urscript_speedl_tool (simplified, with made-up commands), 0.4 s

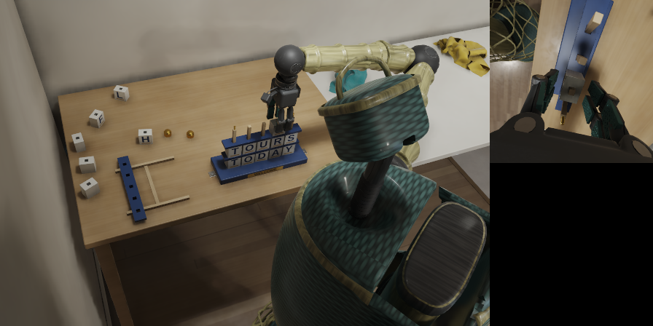R 172 991 1074, -1 100 0, -37 0 93, 56. Base. Camera 1178, 5 75 67, 100 -6 0

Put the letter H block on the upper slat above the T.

speedl(in_tool([0.000, -0.001, -0.031, 0.00, 0.00, 0.00]), a=5)
rq_move(129)
set_base([0.000, 0.000, 0.000])
